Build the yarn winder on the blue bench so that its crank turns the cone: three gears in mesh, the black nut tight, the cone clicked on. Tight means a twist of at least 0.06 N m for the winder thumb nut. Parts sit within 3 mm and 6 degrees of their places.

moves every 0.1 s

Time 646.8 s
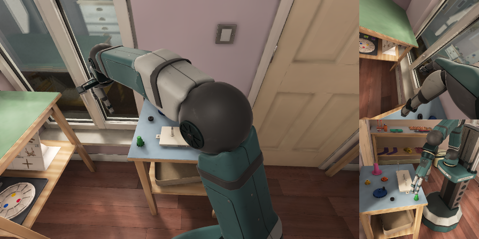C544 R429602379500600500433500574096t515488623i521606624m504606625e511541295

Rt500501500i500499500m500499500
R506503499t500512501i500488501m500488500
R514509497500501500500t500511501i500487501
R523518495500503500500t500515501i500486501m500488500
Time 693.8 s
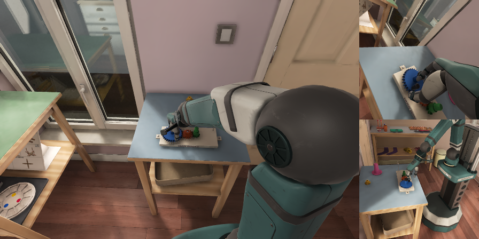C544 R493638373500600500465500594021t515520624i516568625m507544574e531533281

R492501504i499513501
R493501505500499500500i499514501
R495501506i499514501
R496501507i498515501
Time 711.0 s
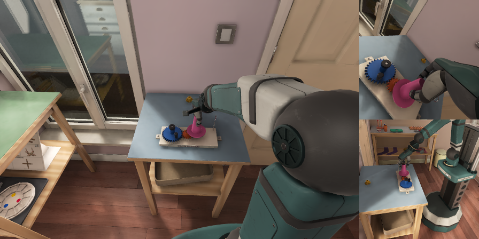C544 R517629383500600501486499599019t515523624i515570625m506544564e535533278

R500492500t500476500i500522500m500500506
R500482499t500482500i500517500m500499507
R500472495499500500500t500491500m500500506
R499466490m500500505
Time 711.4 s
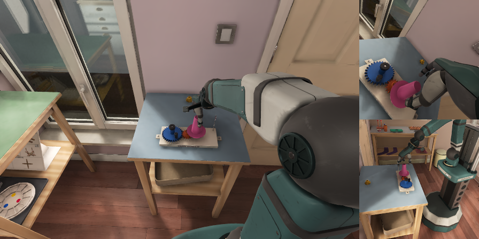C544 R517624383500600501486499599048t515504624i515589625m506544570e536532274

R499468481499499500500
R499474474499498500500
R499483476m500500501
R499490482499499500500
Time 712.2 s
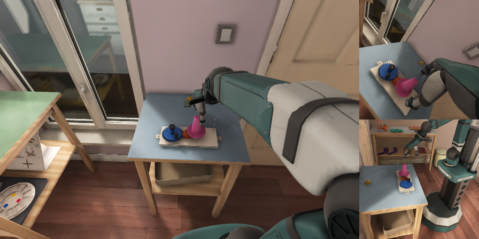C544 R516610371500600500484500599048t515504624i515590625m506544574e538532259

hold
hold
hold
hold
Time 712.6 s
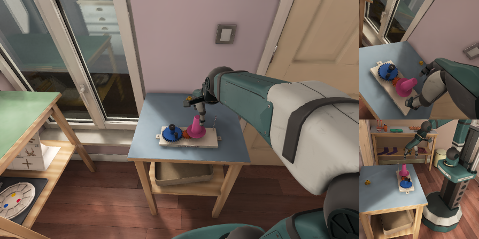C544 R516610371500600500484500599048t515504624i515590625m506544574e538532259

hold
hold
hold
hold
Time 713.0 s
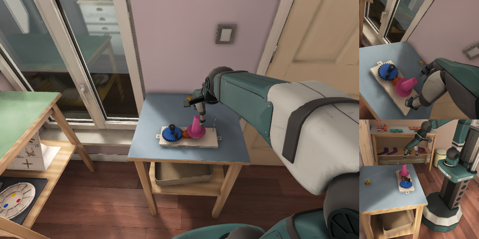C544 R516610371500600500484500599048t515504624i515590625m506544574e538532259

done
